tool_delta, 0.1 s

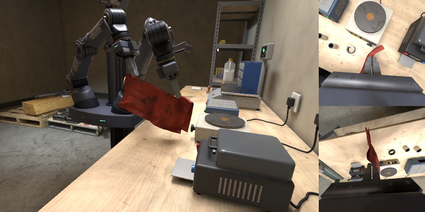R -94 71 714, 37 91 -20, 41 3 91, 2. L 74 136 660, 37 93 3, 7 0 -100, 3. Camera 321, 1 27 96, 100 -3 0

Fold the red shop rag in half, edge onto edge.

R500500500500500500503 L500500500500500500503
